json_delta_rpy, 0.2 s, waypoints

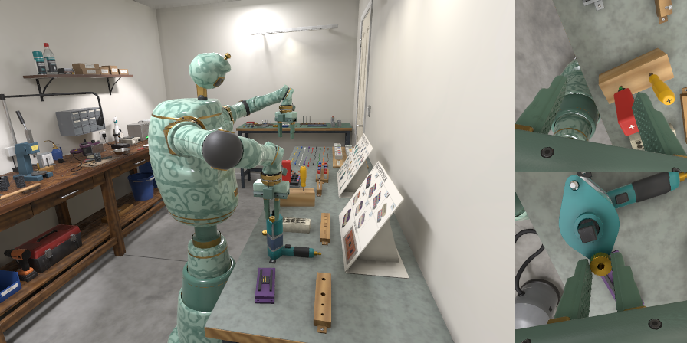R 319 -221 169, 0 0 -100, 99 -16 0, 21. L 335 406 325, 0 0 -100, 81 -59 0, 68. Base. Camera 419 -1145 613, -15 94 -29, 99 14 -4

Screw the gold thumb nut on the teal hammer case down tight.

{"right": {"position": {"x": 0.8, "y": 0.6, "z": 1.0}, "rotation": {"roll": 0.0, "pitch": 0.0, "yaw": -28.0}, "grip": 0.00}, "left": {"position": {"x": 0.4, "y": -0.4, "z": -0.3}}, "base": {"forward": 0.3, "left": 0.2, "turn_left": 0.0}}
